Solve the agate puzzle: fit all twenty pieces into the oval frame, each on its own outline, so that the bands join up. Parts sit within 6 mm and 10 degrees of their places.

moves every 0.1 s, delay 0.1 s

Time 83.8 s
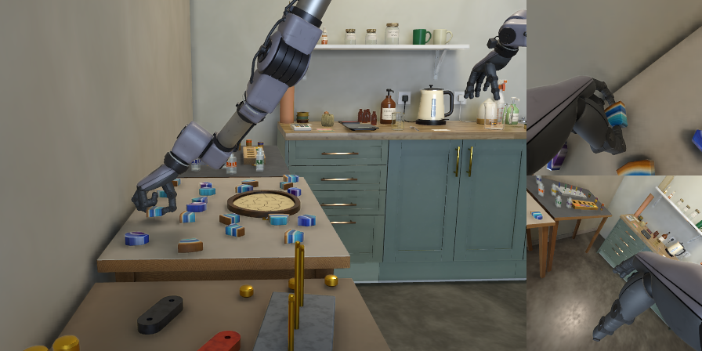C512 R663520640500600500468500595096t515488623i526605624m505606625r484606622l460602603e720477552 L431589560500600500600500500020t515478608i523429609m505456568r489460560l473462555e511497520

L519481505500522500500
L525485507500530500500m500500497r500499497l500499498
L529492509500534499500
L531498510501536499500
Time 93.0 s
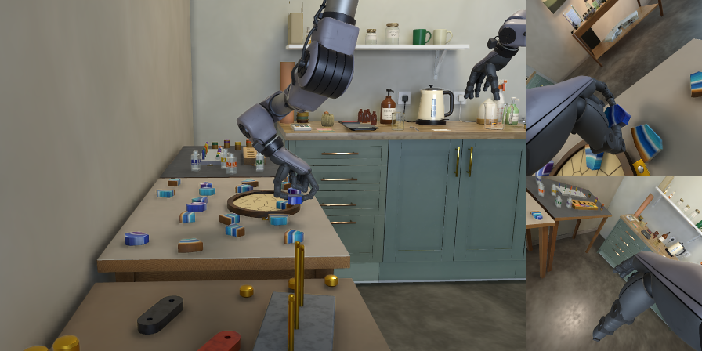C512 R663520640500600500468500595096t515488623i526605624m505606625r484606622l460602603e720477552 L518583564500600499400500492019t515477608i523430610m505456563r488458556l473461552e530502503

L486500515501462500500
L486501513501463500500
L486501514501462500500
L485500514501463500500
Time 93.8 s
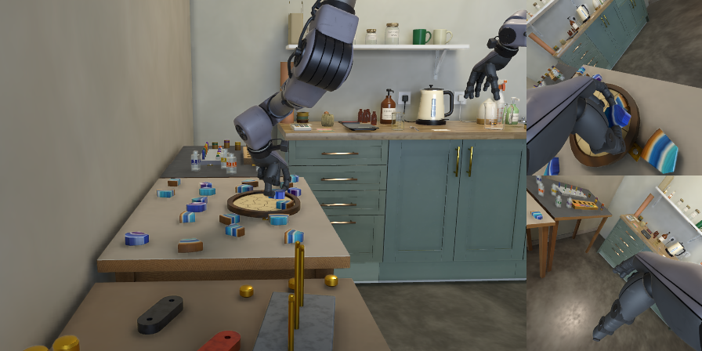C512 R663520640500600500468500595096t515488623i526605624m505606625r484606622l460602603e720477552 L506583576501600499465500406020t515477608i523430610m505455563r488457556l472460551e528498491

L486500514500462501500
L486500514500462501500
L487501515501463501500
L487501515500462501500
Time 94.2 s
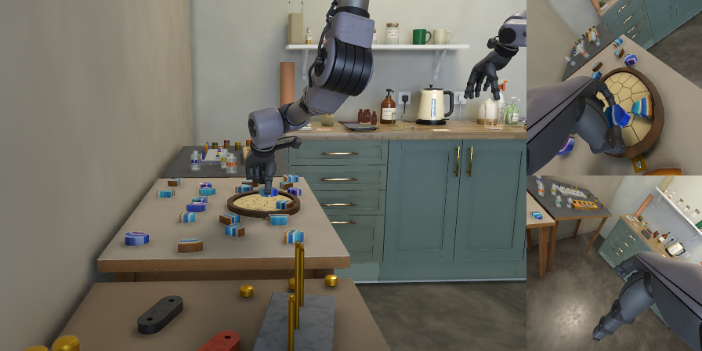C512 R663520640500600500468500595096t515488623i526605624m505606625r484606622l460602603e720477552 L500583582502600500521499402020t515477608i523430610m505455563r488457556l472460551e538501493

L487502515500463502500
L488504514500466502500
L489506513500469501500
L491508510500476501500
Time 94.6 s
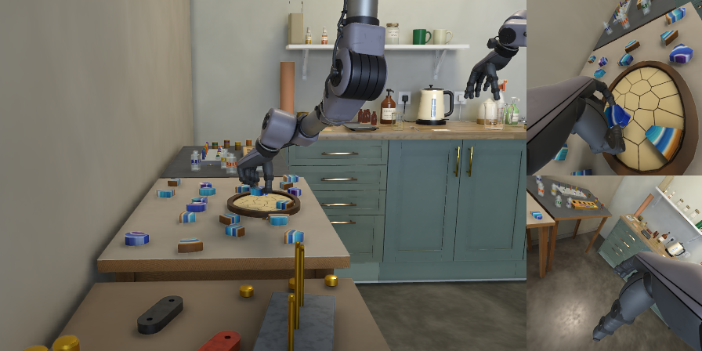C512 R663520640500600500468500595096t515488623i526605624m505606625r484606622l460602603e720477552 L494584588501600500568499427020t515477608i523430610m505455563r488457556l472460551e546504503

L495508506500486501500
L498506503500493501500
hold
hold
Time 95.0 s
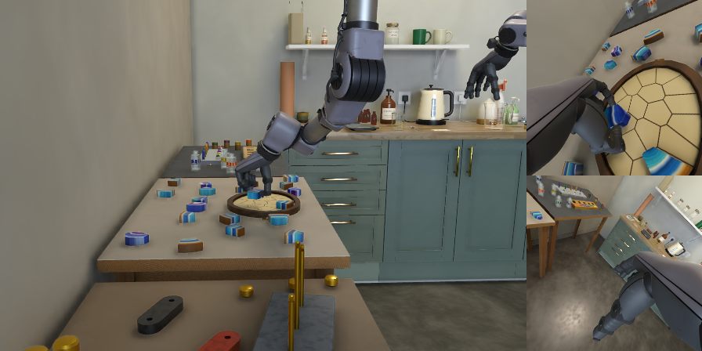C512 R663520640500600500468500595096t515488623i526605624m505606625r484606622l460602603e720477552 L492587590500600501581500441020t515477608i523430610m505455563r488457556l472460551e548506510

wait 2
L502502500
L502504499500499500500
L501505500
L500505500t502492498i499509496l500499500
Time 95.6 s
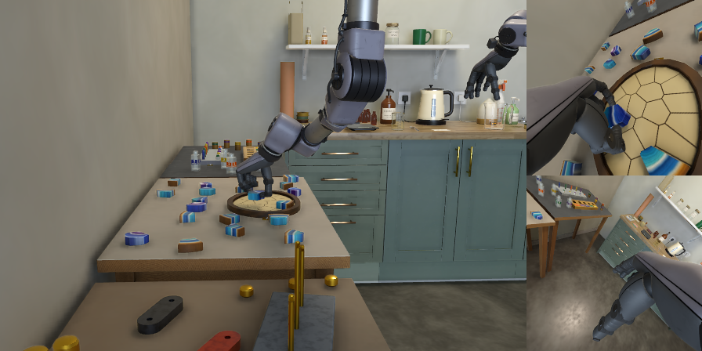C512 R663520640500600500468500595096t515488623i526605624m505606625r484606622l460602603e720477552 L493588590500600501581500442020t515477608i523430610m505455563r488457556l472460551e548506511

L500505500
L500505500
L500504500
L500505500
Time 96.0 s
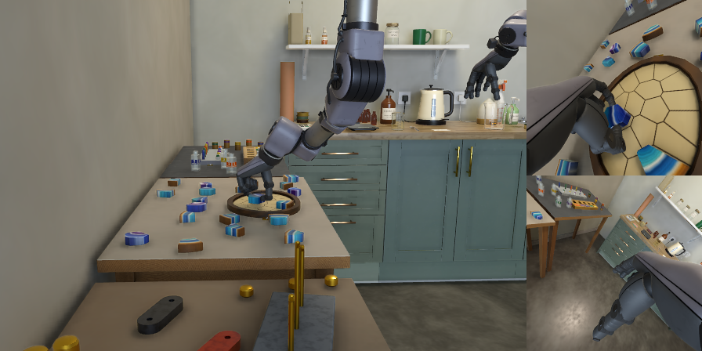C512 R663520640500600500468500595096t515488623i526605624m505606625r484606622l460602603e720477552 L493590590500600501581500442020t515478608i523430610m505455563r488457556l472460551e548506512

L500506500
L499504500
hold
L500500500
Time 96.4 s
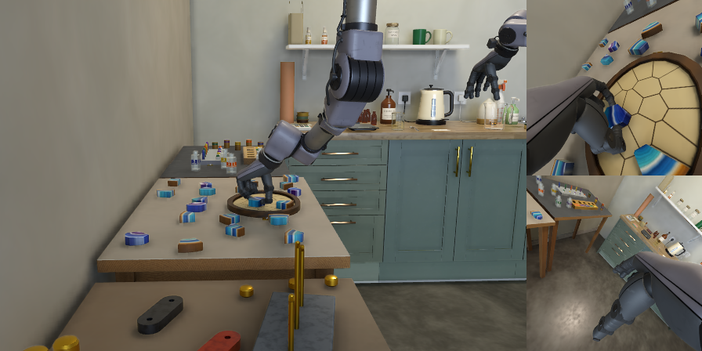C512 R663520640500600500468500595096t515488623i526605624m505606625r484606622l460602603e720477552 L493593590500600501581500442020t515478608i523430610m505455563r488457556l472460551e547506513

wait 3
L500500500t501494499i499507498
L500501500t501498499i500502499
Lt500501500i500499500
hold
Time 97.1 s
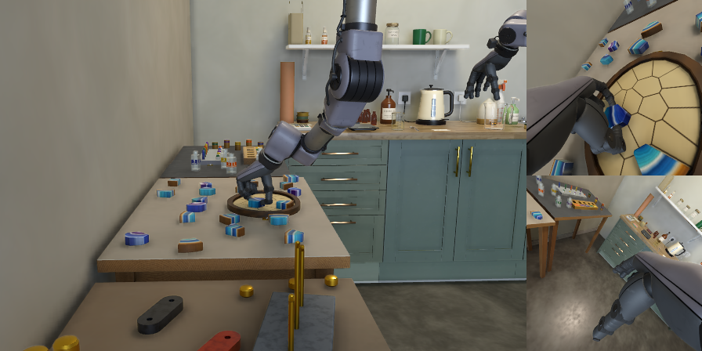C512 R663520640500600500468500595096t515488623i526605624m505606625r484606622l460602603e720477552 L493593590500600501581500442021t516478608i523430610m505455563r488457556l472460551e547506513

Lt500501500i500499500
Lt500501500i500499500
L500499500t500504501i500497500
L500497500t500504500i500497500
L500494500t500502500m500501502r500501502l500501502
L499492499m500501506r500501505l500501504
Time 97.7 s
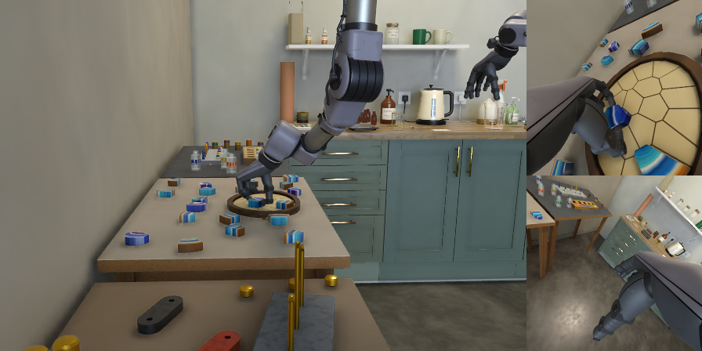C512 R663520640500600500468500595096t515488623i526605624m505606625r484606622l460602603e720477552 L493592590500600501581500442027t515482609i523425610m505455563r488457556l472460551e547506513

L494488495500497500500m500500507r500501505l500501504
L487486491500492500500m500500506r500501505l500501505
L478487485500487500500m500500506r500501505
L470490480500483500500r500501504l500501503
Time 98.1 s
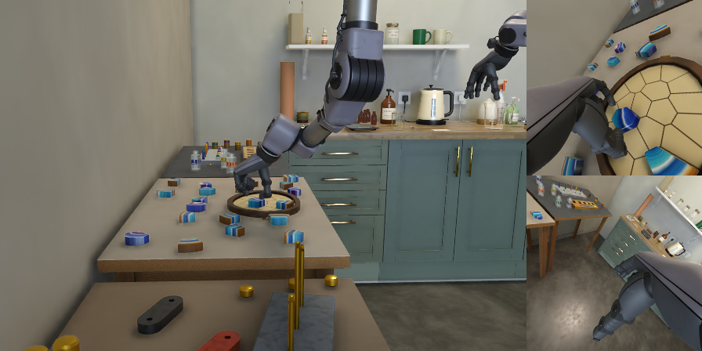C512 R663520640500600500468500595096t515488623i526605624m505606625r484606622l460602603e720477552 L490588588500600501584500446027t515482609i523425610m505456569r488458561l473461556e547505510

L466495476499480500500r500501503l500501502
L464498475499479500500m500500501
L464500475500479500500m500500501
L464500475500479501500
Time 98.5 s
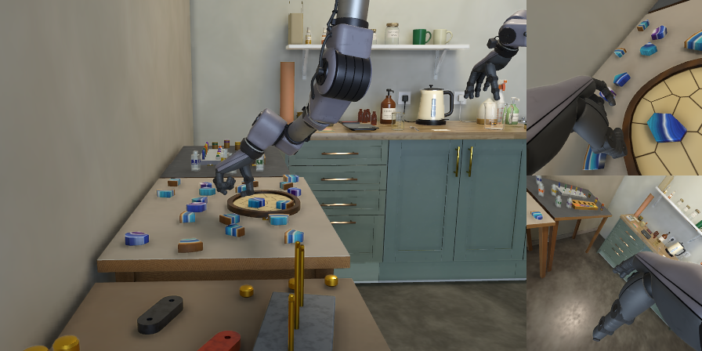C512 R663520640500600500468500595096t515488623i526605624m505606625r484606622l460602603e720477552 L476585578500600501596500472026t515482609i523425610m505456574r489460566l473462559e539504507

L465500475499479501500
L464501476499479500500
L466502477499480500500
L470503479499482500500
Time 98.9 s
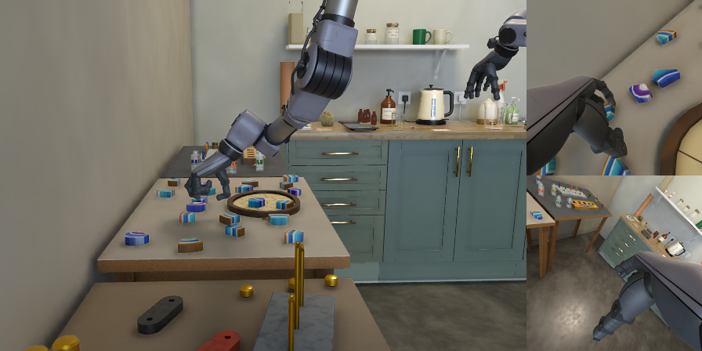C512 R663520640500600500468500595096t515488623i526605624m505606625r484606622l460602603e720477552 L461585567500600501600500504026t515482609i523425610m505456574r489460566l473462559e529502507

L479504485500487500500
L487504491500492500500
L494502495499496500500
hold
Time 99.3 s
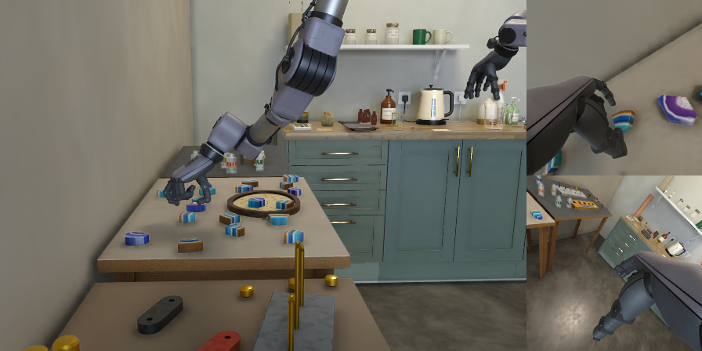C512 R663520640500600500468500595096t515488623i526605624m505606625r484606622l460602603e720477552 L451587560500600501597500524026t515482609i523425610m505456574r489460566l473462559e523501510

L500500500
hold
hold
hold
L500505500
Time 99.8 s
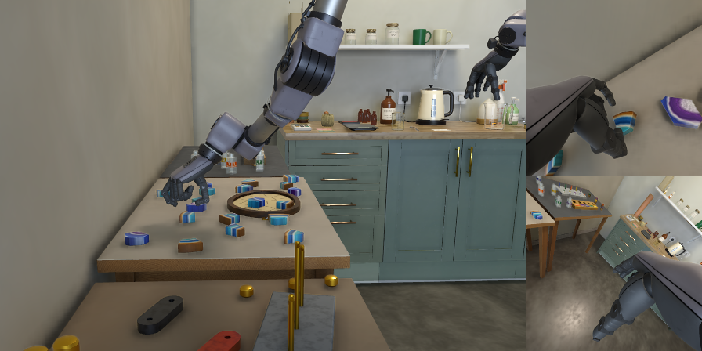C512 R663520640500600500468500595096t515488623i526605624m505606625r484606622l460602603e720477552 L450587559500600500597500525026t515482609i523425610m505456574r489460566l473462559e522501510

L500511500
L501514501
L501515501
L500512500
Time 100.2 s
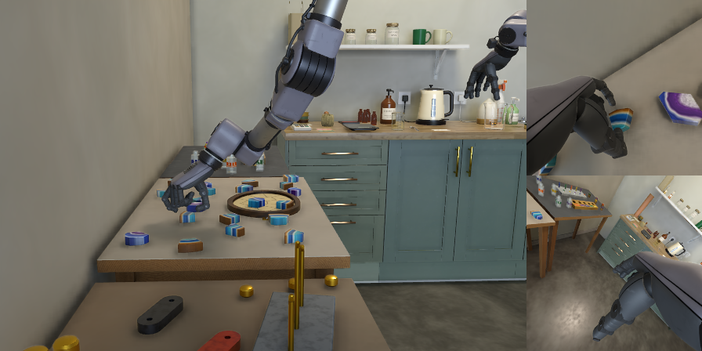C512 R663520640500600500468500595096t515488623i526605624m505606625r484606622l460602603e720477552 L451592560500600500597500525026t515482609i523425610m505456574r489460566l473462559e523502514

L499508500t500497500i500502500
L500505499t500494500i499505500
hold
L500501500i500505500
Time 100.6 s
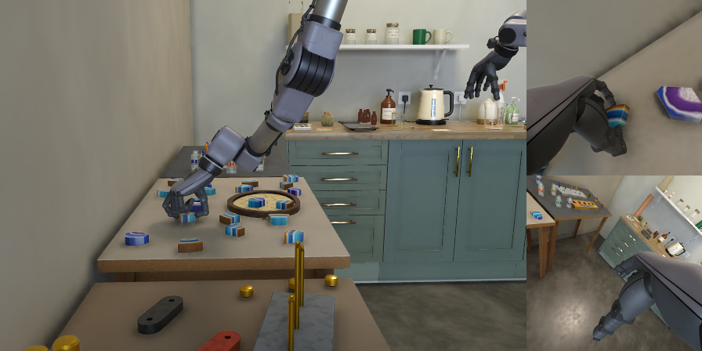C512 R663520640500600500468500595096t515488623i526605624m505606625r484606622l460602603e720477552 L450595559500600500597500525021t515478609i523428610m505456574r489460566l473462559e523502517

Lt500501499i500502499
Lt501498499i500505498m500500498r500500499l500500499
Lt501494498i500507497m500500497r500500497l500500497
L500499500t501492498i500507497m500500497
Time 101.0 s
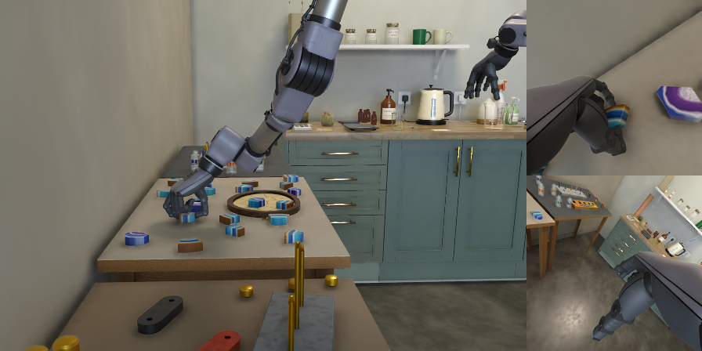C512 R663520640500600500468500595096t515488623i526605624m505606625r484606622l460602603e720477552 L450595559500600500597500525020t515479608i523430609m505456573r489460565l473462559e523502517

L500498500t501491498i500508497m500500497r500500497
L500493500m500500497r500500497l500500498
L500486500m500500497l500500498
L502481501500506501500m500500497r500500497l500500498
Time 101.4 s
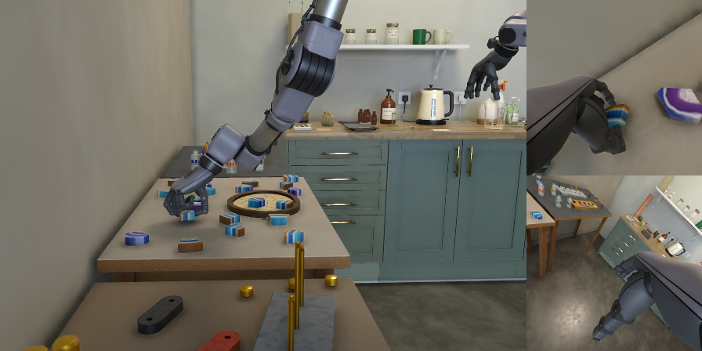C512 R663520640500600500468500595096t515488623i526605624m505606625r484606622l460602603e720477552 L451593560500600500597500525019t515477608i523430609m505456569r489460561l473462556e523502516

L507479502500514500500m500500497r500499497l500499498
L513480503500524500500
L516485505501532500500m500500497r500499498l500499498
L518492506501537500500
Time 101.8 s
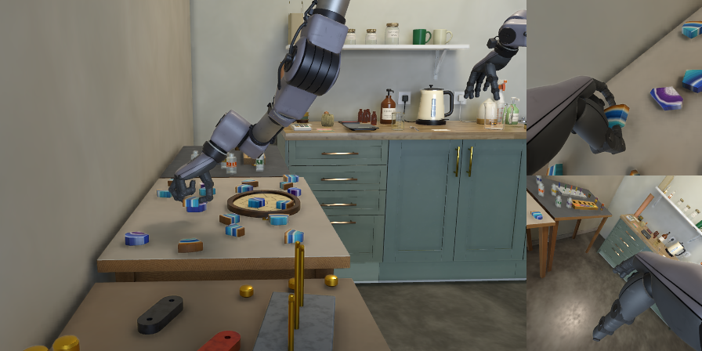C512 R663520640500600500468500595096t515488623i526605624m505606625r484606622l460602603e720477552 L454584561500600500600500499019t515477608i523430609m505456566r488459558l473461553e524500504

L519497506500539500500m500500497r500499498l500499498
L520500506500540499500
L520501506501539499500
L519500506501538500500
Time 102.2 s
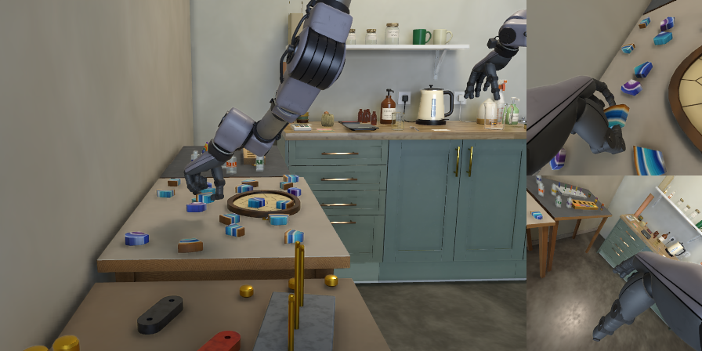C512 R663520640500600500468500595096t515488623i526605624m505606625r484606622l460602603e720477552 L464583564500600500578500438019t515477608i523430609m505456563r488458556l472460551e524496490

L519500506501538500500
L518500506500538499500
L517500506500538499500
L519500506500539499500
